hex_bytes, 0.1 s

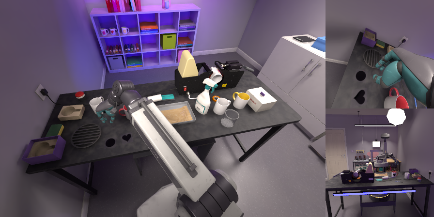R -280 557 417, -4 99 -11, -98 -1 18, 22, tips 15 29 122, 23 66 123, 6 66 123, -9 31 78, -19 32 70. Base. Camera 757, 0 74 67, 100 0 0

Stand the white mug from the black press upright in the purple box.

6D975C7657DB86793EC4E800800800800800800800800800800800800800800800800800800
